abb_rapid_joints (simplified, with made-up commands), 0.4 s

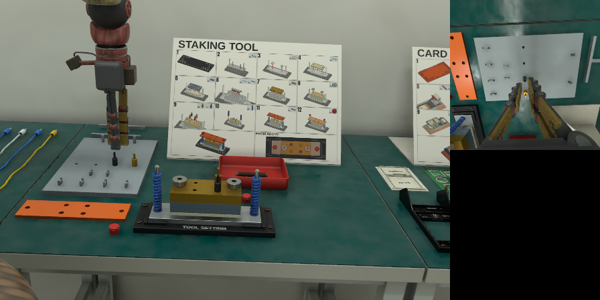R joints -8 42 27 63 0 48 85, 741 107 875, 1 0 -100, 97 22 1, 15. Torso joints 258. Camera -103 -322 1246, 90 20 -39, 23 -97 4
MoveAbsJ [-8.5,41.9,26.6,63.0,0.1,47.8,85.4], v10, fine, tool0;
g_MoveTo 15.0;
Set_torso [257.8];

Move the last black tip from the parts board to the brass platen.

MoveAbsJ [-8.5,43.7,27.1,62.2,0.1,46.2,85.5], v80, fine, tool0;
